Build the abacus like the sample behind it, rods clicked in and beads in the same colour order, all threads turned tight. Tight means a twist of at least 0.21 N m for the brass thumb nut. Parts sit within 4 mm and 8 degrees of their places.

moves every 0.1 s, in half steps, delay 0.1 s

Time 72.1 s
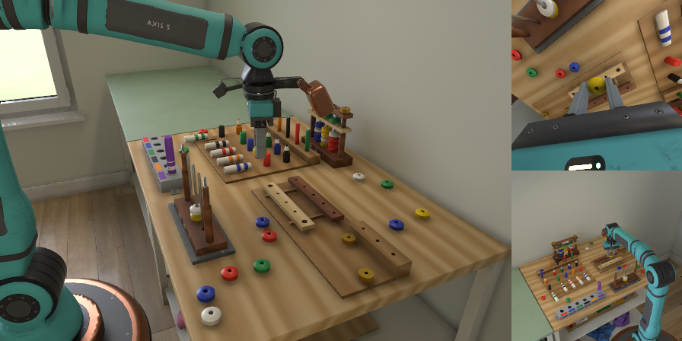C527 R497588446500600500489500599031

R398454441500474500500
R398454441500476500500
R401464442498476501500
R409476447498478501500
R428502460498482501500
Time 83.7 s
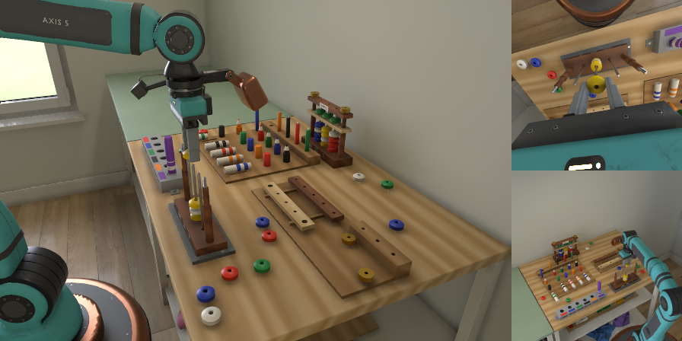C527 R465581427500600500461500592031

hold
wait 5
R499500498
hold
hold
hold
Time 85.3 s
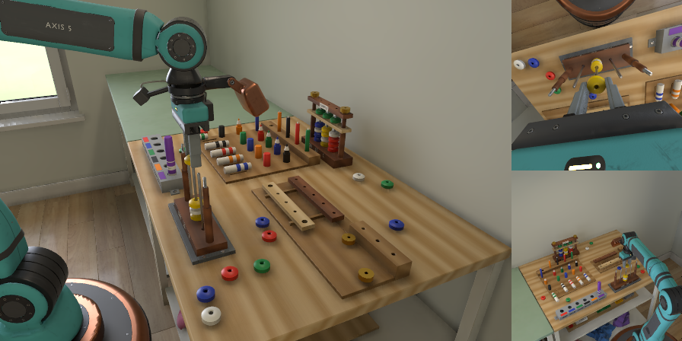C527 R465584427499600500461500592031

R497526499
R498536501
R498552501
R497562499
R497566499
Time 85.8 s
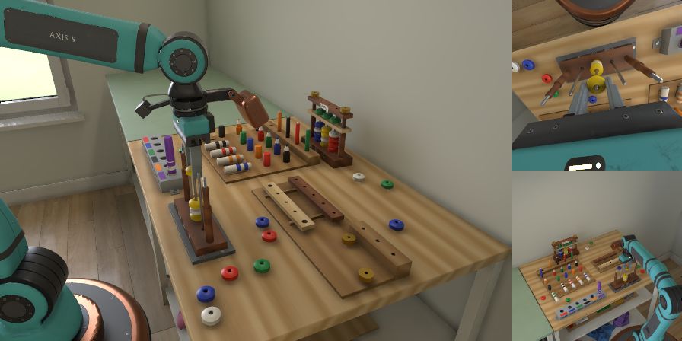C527 R465592427499600500461500592031

R497562499
R498548501
R500532500499500498510
R499516498499500498507
hold
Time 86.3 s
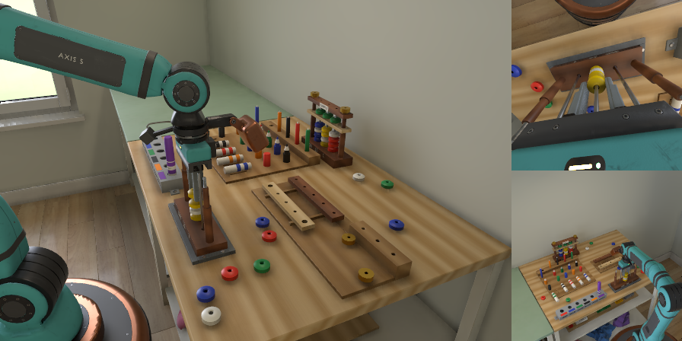C527 R465604427500600500461500592034

R497500499
hold
hold
hold
R498484501
R498464501
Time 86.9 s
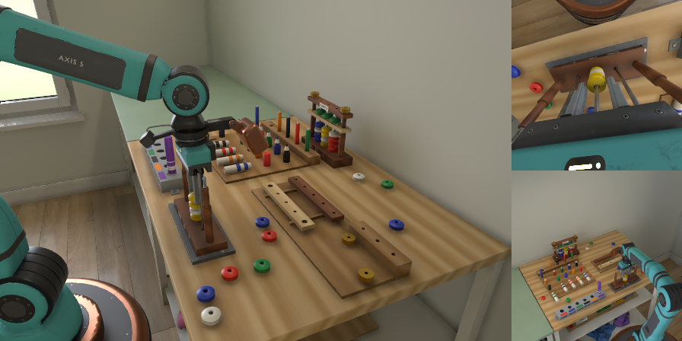C527 R465605427500600500461500592038

R500432500
R501410497
R510402499500498500500
R525412500500494500500
R561444500501488502500
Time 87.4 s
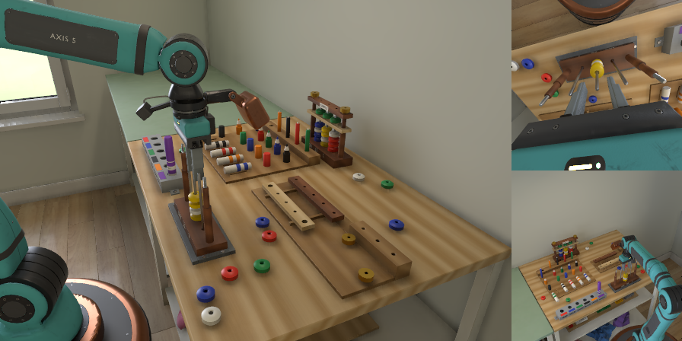C527 R466589427500600500460500592038

R594474496501482502500
R619502496501476502500
R628516495500474500500
R628524495499474498500
R628524495499474498508
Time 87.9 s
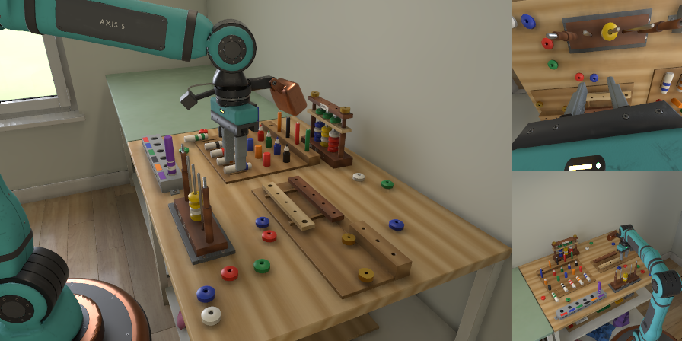C527 R490586426499600500446500584038

R628524495500474500500
R628524497500474500500
R626524498500474500500
R626522498501474497500
R626522496501474497500
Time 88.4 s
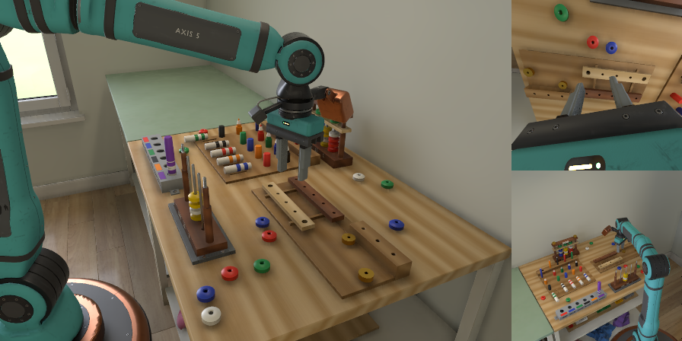C527 R519592426499600500430499571046

R628522495499476498500
R626524498499476498500
R626526498499474498500
R625530498500474500500
R622534497500474500500
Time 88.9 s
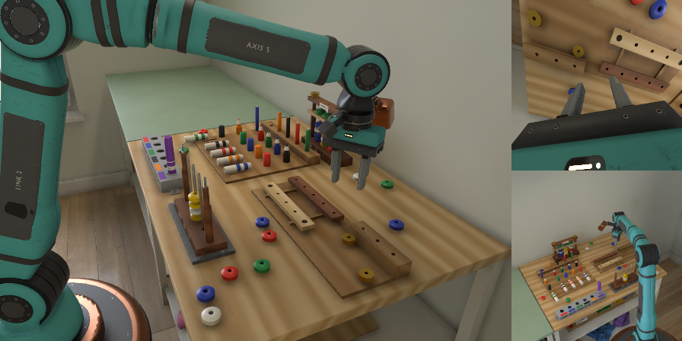C527 R548598425500600500417500556046

R618544497500476500500
R607552498499478498500
R582560498499484498500
R553562500501490497500
R523550500
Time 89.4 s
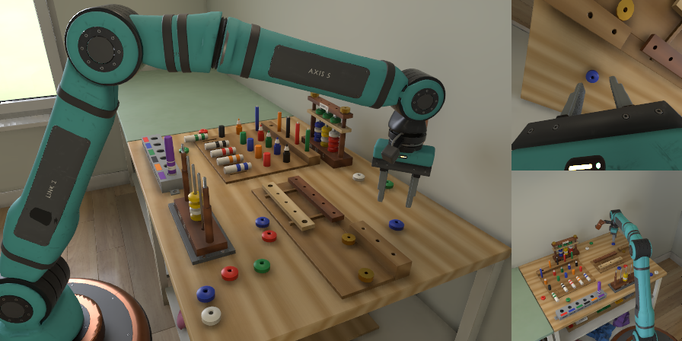C527 R573609424499600500409499542046

R508534499499498498500
hold
R498502501
hold
hold
hold
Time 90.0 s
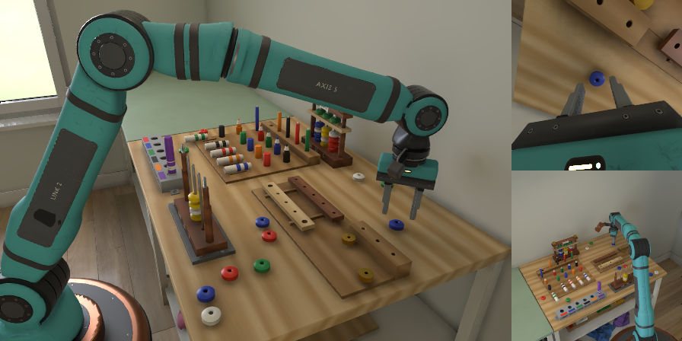C527 R575616424500600500408500540046

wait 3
R499506504
R500518506
R500530506
R499534503
R498530501
R498524501
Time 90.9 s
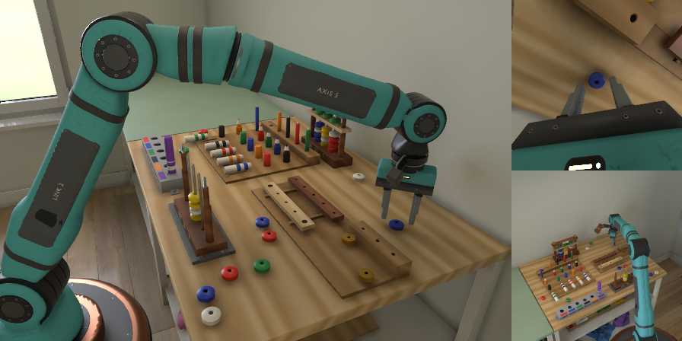C527 R575620425500600500408500540046

R498514501
R498506501
hold
R498498501
R498498501500500500460
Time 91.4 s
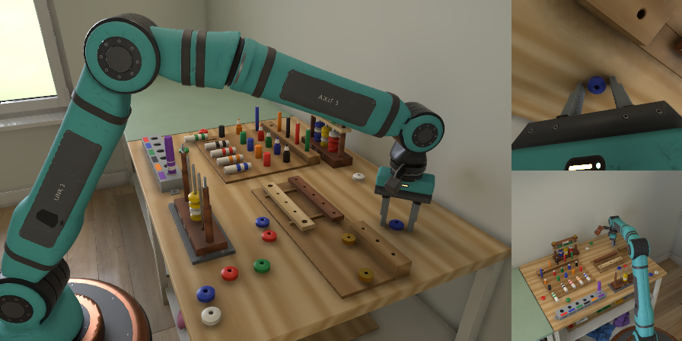C527 R575624425500600500408500540046

R498498501500500500460
R498496501500500500464
hold
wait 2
R496484501
R494468500
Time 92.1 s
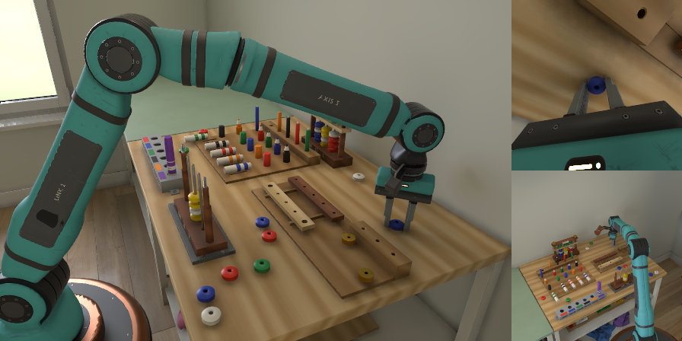C527 R575624425500600500408500540031

R480440503502504499500
R461422503500506500500
R432414507500512500500
R408422509500516500500
R392436513500520500500
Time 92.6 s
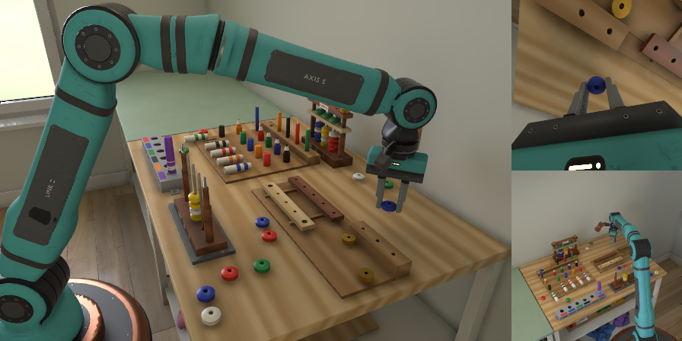C527 R567611426500600500411500545031

R383448512500522500500
R379454513500522500500
R379456511500524500500
R379456513500524500500
R379456513501522502500
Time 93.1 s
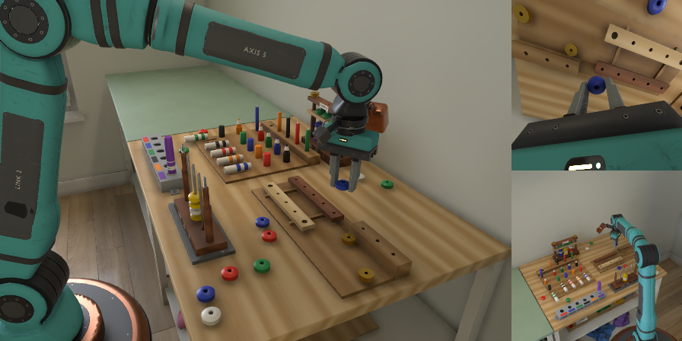C527 R541600428500600500420500560031

R378456514501522502500
R378456514500522500500
R377456512500524500500
R377458512500522500500
R379458511501522502500
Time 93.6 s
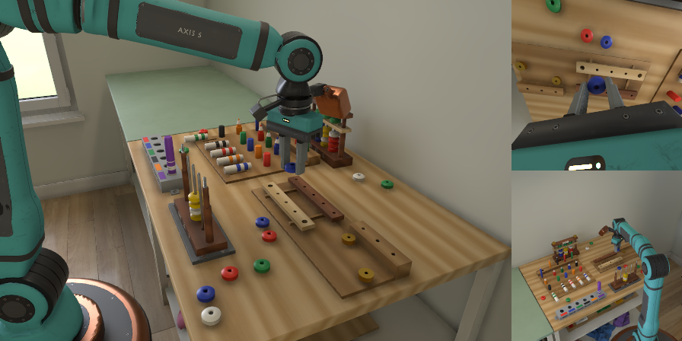C527 R514590431500600500432500573031

R379458513501522502500
R379456513500522500500
R378456514500522500500
R378456514500522500500
R379460513501524502500
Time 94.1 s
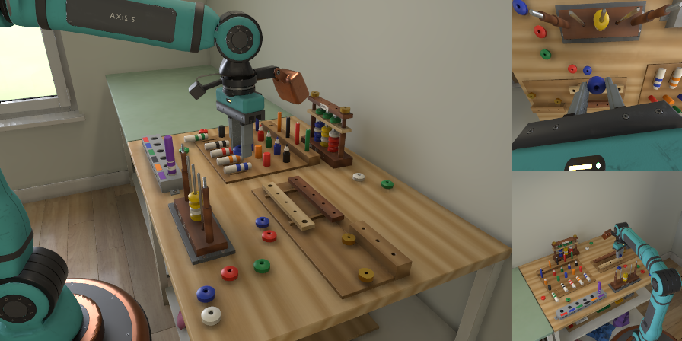C527 R487581434500600500445500584031

R381466512501522502500
R388478512500522500500
R410502509500516500500
R438524505500512500500
R469534502
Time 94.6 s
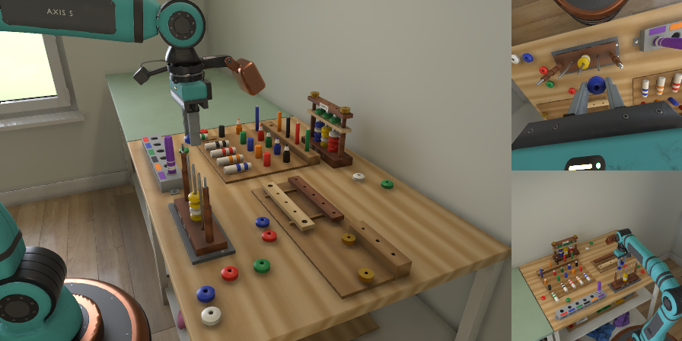C527 R463577436501600500460500591031

R487528500
R496514499
hold
hold
hold
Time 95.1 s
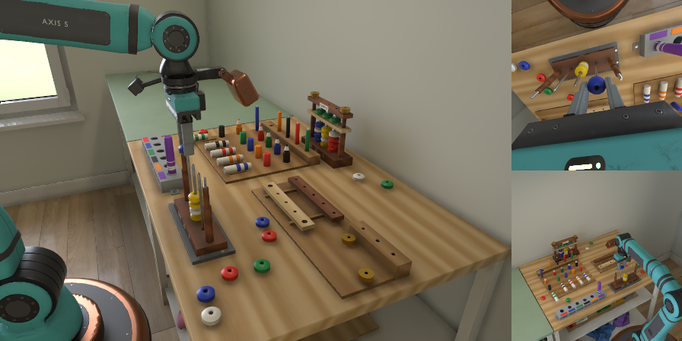C527 R460582437500600500461500592031

hold
hold
R499498498
R499500498
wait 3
R499502498
R499508498
R500512500
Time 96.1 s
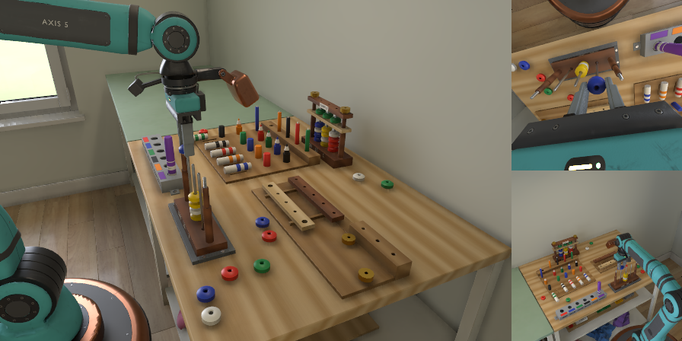C527 R461582437500600500461500592031

R498512501
R498514501
R497518499
R497524499
R497532499
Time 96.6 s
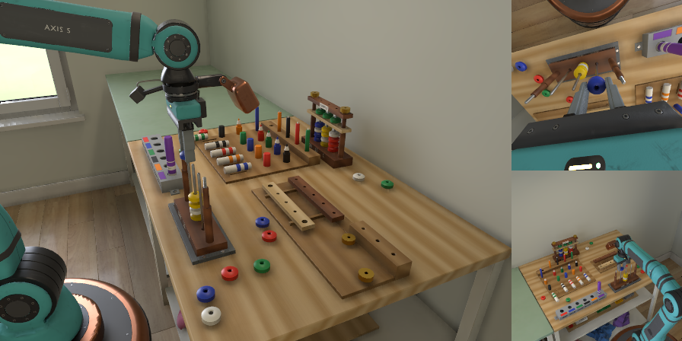C527 R461586437500600500461500592031

R497544499
R497552499
R499556498
R499552498
R500540500
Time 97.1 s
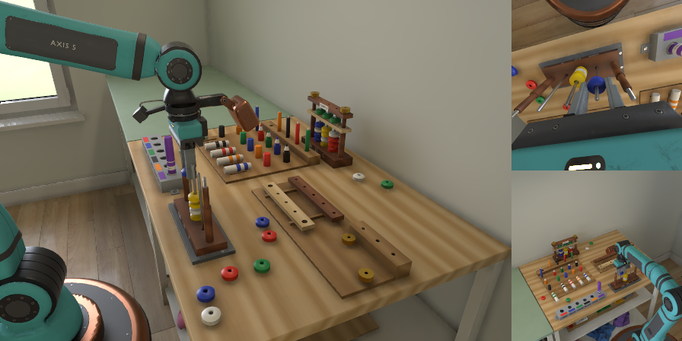C527 R461597437500600500461500592031

R498528501500500500510
R497514499500500500507
hold
hold
hold
